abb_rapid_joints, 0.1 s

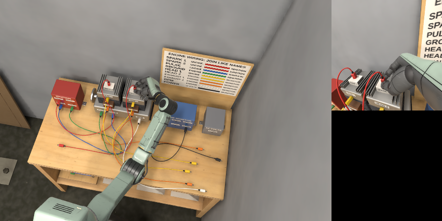R joints 11 47 69 50 -81 3, 824 68 263, -3 72 -69, 98 15 11, 0, tips 21 44 148, 25 70 151, 8 54 75, -14 52 67. Torso joints 588. Base. Camera 36 -247 1746, 43 8 -90, 30 -95 6
MoveAbsJ [11.5,47.4,69.4,50.5,-81.0,2.7], vmax, fine, tool0;
g_MoveTo 0.0;
Set_thumb [21.1,43.6,148.0];
Set_index [24.5,69.8,150.6];
Set_middle [8.0,53.8,75.1];
Set_ring [-13.6,52.1,66.9];
Set_torso [587.9];
Set_base [0.0,0.0,0.0];

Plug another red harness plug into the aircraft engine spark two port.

MoveAbsJ [11.4,47.4,69.3,50.5,-80.9,2.5], vmax, fine, tool0;
Set_thumb [21.2,42.6,148.0];
Set_index [22.5,69.8,150.6];
Set_ring [-13.6,52.1,66.2];
Set_base [0.1,0.0,0.0];
